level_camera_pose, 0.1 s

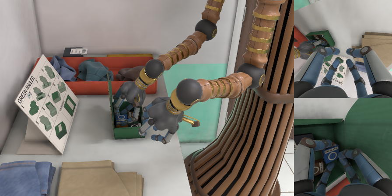R -123 905 1310, -60 80 -4, -61 -43 66, 43, tips 0 -60 179, 0 -8 168, -8 3 170, -60 0 179. L 30 779 1021, -39 83 40, 51 56 -65, 37, tips 0 29 179, 28 0 179, 0 -28 179, -28 0 179. Base. Camera 976, 1 53 85, 100 -2 0
R469726577440580496439457566043t500500500i500500500m500500500r500500500 L507695505461583540551556435037t500500500i500500500m500500500r500500500 B500500500

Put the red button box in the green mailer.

R470723578440580496439457566028i490508493m508488491 L507695505461583540551556435038
